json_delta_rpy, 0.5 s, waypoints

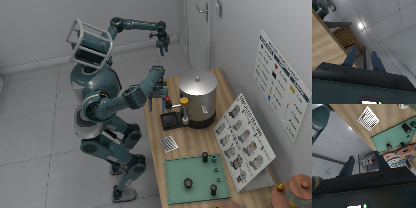R 339 -232 246, -20 -49 -85, 93 -38 0, 59. L 490 417 132, 1 0 -100, 65 76 1, 44. Base. Camera 287 -1345 1432, 3 70 -71, 98 -16 -11

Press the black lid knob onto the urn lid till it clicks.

{"right": {"position": {"x": 8.5, "y": -162.9, "z": -43.7}, "rotation": {"roll": 3.2, "pitch": -1.2, "yaw": -25.3}}, "left": {"position": {"x": 0.2, "y": -0.1, "z": -0.3}, "rotation": {"roll": 0.1, "pitch": 0.0, "yaw": 0.0}}, "base": {"forward": 0.0, "left": -0.2, "turn_left": 0.0}}
